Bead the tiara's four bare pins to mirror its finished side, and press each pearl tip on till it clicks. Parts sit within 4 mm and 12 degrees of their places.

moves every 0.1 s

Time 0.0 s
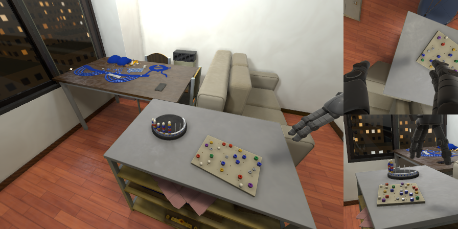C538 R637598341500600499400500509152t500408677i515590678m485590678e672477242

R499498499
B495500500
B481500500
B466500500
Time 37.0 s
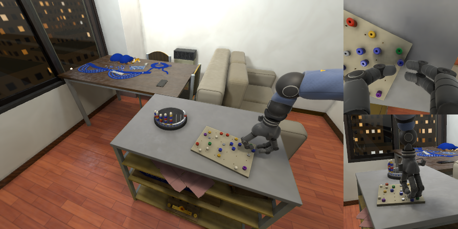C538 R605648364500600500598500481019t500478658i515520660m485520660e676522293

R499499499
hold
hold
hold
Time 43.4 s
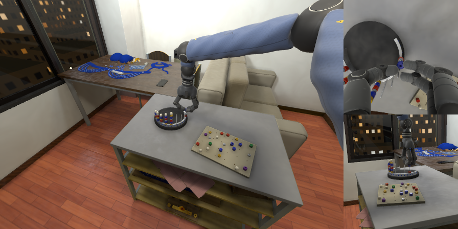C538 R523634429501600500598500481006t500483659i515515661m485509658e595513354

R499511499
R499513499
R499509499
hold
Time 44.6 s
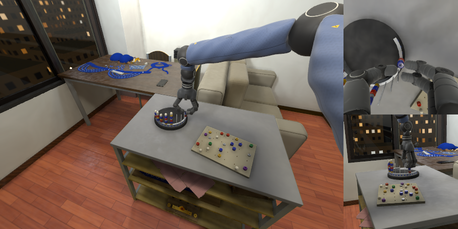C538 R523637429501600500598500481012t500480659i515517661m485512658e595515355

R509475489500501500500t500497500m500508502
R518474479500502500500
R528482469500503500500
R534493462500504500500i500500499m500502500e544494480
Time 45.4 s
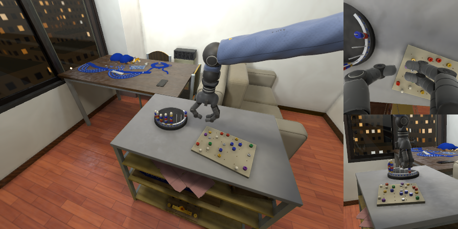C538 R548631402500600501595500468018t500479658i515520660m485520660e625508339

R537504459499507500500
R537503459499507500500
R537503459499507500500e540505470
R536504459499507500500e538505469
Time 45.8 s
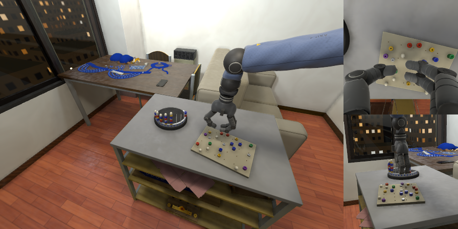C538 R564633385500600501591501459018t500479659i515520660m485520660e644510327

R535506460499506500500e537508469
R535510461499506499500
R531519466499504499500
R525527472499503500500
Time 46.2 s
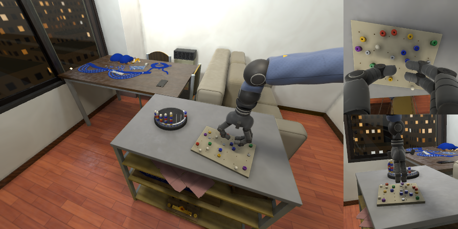C538 R578640370500600501588500452018t500479659i515520660m485520660e659515314

R514527483
R505522493
R500512498500500499500
R499504499
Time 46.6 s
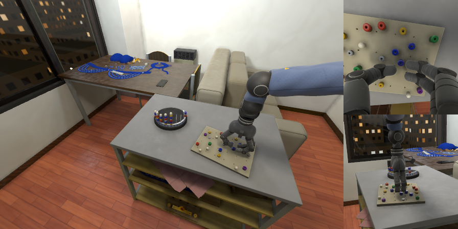C538 R580648367500600500587500451018t500479659i515520660m485520660e663521312

hold
hold
hold
hold
R499502500e500500500
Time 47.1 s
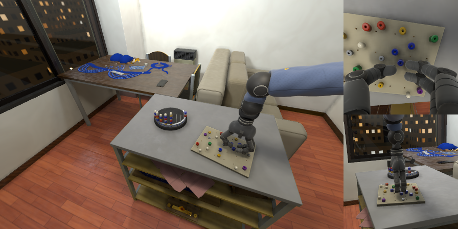C538 R580649367500600500587500451018t500479659i515520660m485520660e663521312

R499505500
R499507500
R499507500
R499505499
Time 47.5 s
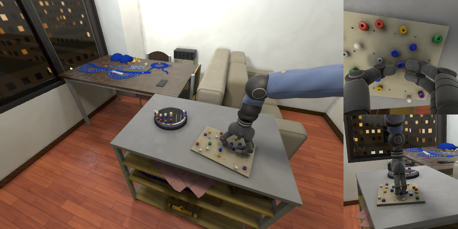C538 R580652367500600500587500451018t500479659i515520660m485520660e662522313

hold
hold
hold
R499499500
hold
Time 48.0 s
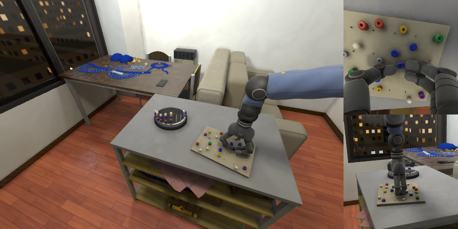C538 R580652367500600500587500451018t500479659i515520660m485520660e662523314

hold
hold
Rt500505500i500495500m500495500
hold
hold
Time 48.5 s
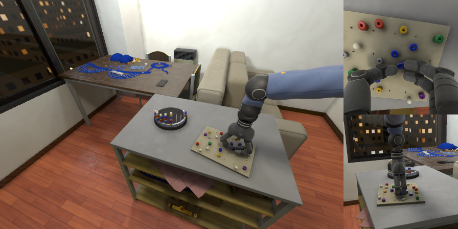C538 R580652367500600500587500451010t500483659i515516660m485516660e662523314

Rt500504500i500496500m500496500
Rt500499499i500499500m500500499
Rt500501498i500498499m500499499
hold
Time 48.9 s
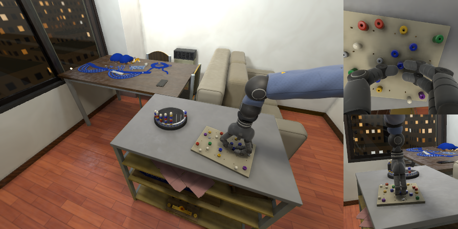C538 R580652367500600500587500451009t500483658i515515660m485514659e662523314

Rt500503499i500497499m500498500
Ri500497499
hold
Rt500504498i500495498m500498499
R499496499m500498499
R499491499
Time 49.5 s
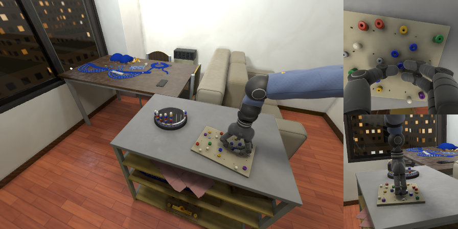C538 R580652367500600500587500451007t500484658i515515660m485511658e662522313

R497482501t500504498i500494497
R494473504m500499500
R486467510e490481504
R475466519
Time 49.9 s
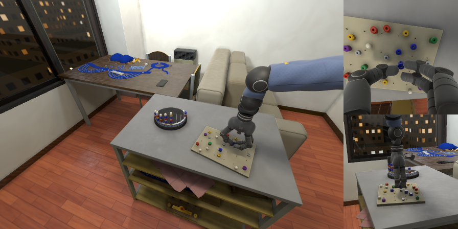C538 R578642369500600501587500451006t500484658i515515660m485510658e660517313

R466471527
R461480532
R460486534
R460489533e462493530
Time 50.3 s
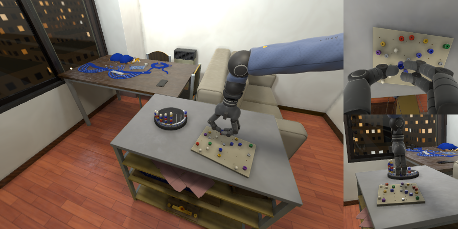C538 R563633382501600500587499451006t500484658i515515660m485510658e646511325

R459489533e462493528
R459488534e460495528
R459489534e460499527
R459489534e459499525
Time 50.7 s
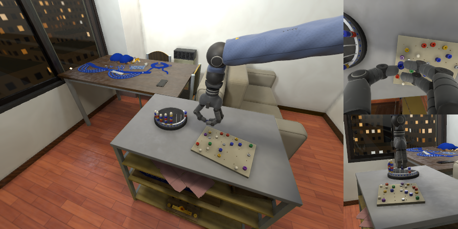C538 R546629397501600500587499451006t500484658i515515660m485510658e628508337

R459489533e458499523
R459488534e457499522
R459490533e456501521
R461492532e456502519
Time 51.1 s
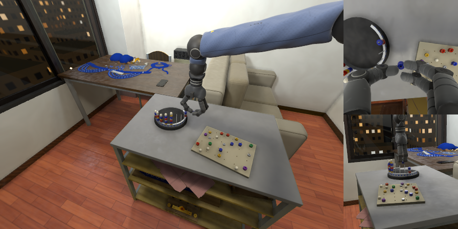C538 R529625412501600499587499451006t500484658i515515660m485510658e609507347

R467497527
R476502519
R487504510
R495502504
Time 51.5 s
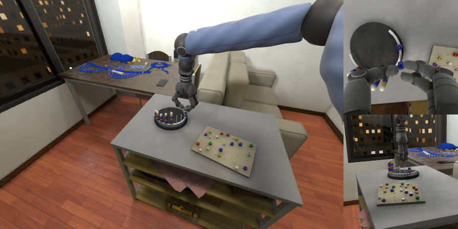C538 R519625421501600499587499451006t500484658i515515660m485510658e597508351

hold
hold
hold
R499499499
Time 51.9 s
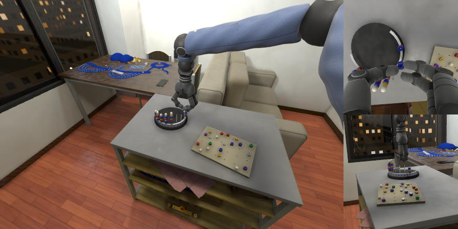C538 R519625421500600500587500451006t500484658i515515660m485510658e597508352

hold
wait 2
R500504500i500493496
R501509501
R501512501
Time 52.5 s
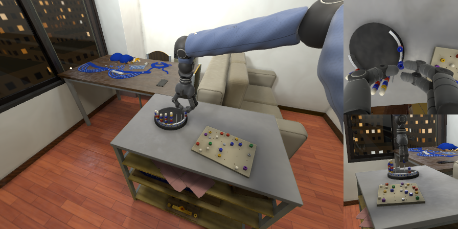C538 R519628422500600500587500451006t500484658i515515660m485510658e597510352

R500511500
R500508499
R499506499
R499509499
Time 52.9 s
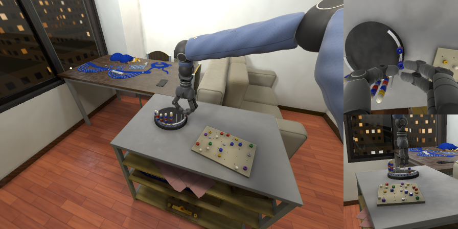C538 R519632422500600500587500451006t500484658i515515660m485510658e597512353

R499514499
R499520499
R499524499
R499521499
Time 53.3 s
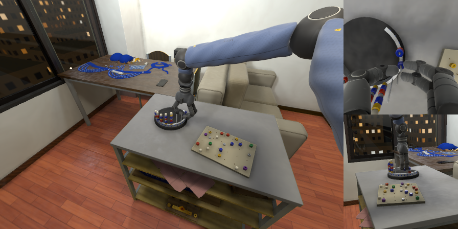C538 R520642422500600500587500451006t500484658i515515660m485510658e597517355

R499515499
R499508499
R499502499
hold
hold
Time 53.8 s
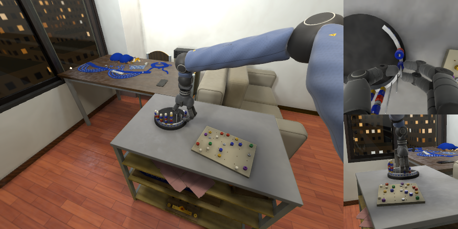C538 R520645421500600500587500451006t500484658i515515660m485510658e597520356

hold
R499499499t500502499i500496498
R499500499t500500499i500499500
R499499499t500498500i500502500m500502500
R499497499t500497500i500503500m500503500
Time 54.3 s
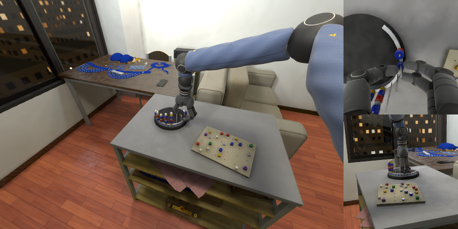C538 R519645421500600500587500451008t500483658i515516660m485511658e597521356

R499490499t500496500i500505500m500505500
R499481499i500503500m500507501
R499467499t500498500e499481495
R501458496m500504501e502476492
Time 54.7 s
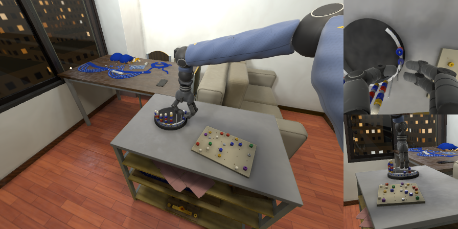C538 R519636421500600500587500451016t500480658i515519660m485517659e597516354

R509462483500504500500m500502501e516480488
R519475467500508500500e532488484
R526490458500513500500m500501501e541496483
R528500454500517500500e537494482
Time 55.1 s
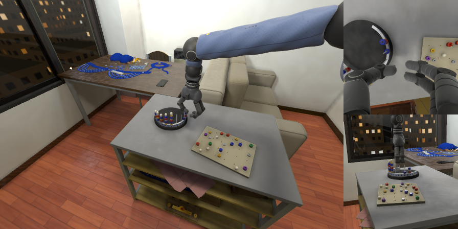C538 R528627408500600502579501439018t500479658i515519660m485519660e610509347

R527506454499520500500e534491480
R526506453499523500500e536497480
R527507453499524500500e539506481
R528507453499525500500e540510481
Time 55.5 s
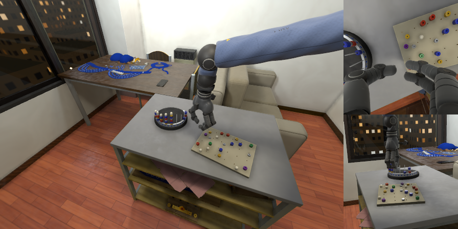C538 R540630388501600502555501417018t500479658i515519660m485519660e625507339

R528508454499524500500e539511480
R527508454499523500500e539511478
R526510454499522500500e536512478
R526513455499520500500e535514478
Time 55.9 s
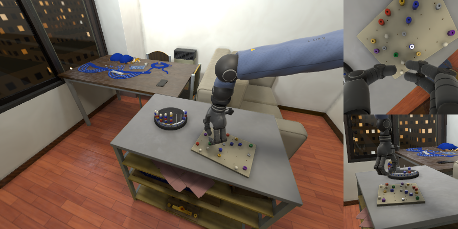C538 R551635369500600501524501403018t500479658i515519660m485519660e641511329

R522521461499514500500e528518484
R517528470499510500500e521522490
R510528482e512521497
R504522492499502500500
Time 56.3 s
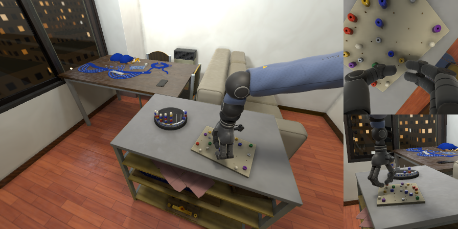C538 R558646359500600500512500401018t500479658i515519660m485519660e650518325

R500512497
hold
R499499500
hold
R499499499
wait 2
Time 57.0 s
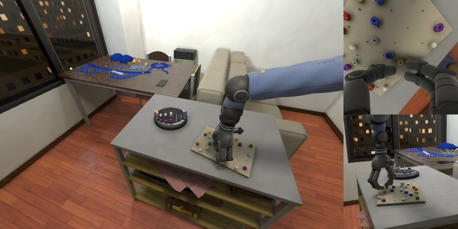C538 R558648358500600500512500401018t500479658i515519660m485519660e650521325

hold
R499502500500504500500
R499506501500509500500
R499509501500508500500
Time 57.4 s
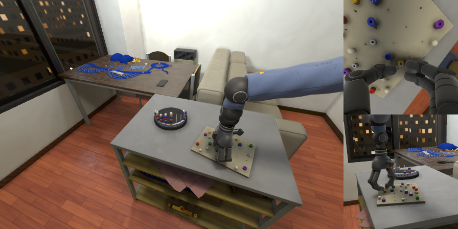C538 R558650359500600500504500400018t500479658i515519660m485519660e650522326

R499510500500504500500
R499507499
R499502499
hold
hold
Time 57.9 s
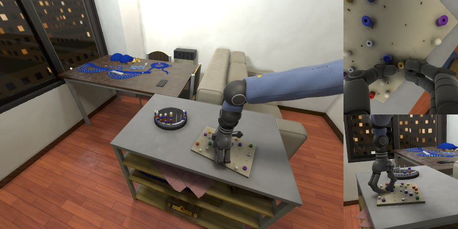C538 R558653359500600500502500400018t500479658i515519660m485519660e650524327

R499499499
hold
R499499499500501499500
hold
hold
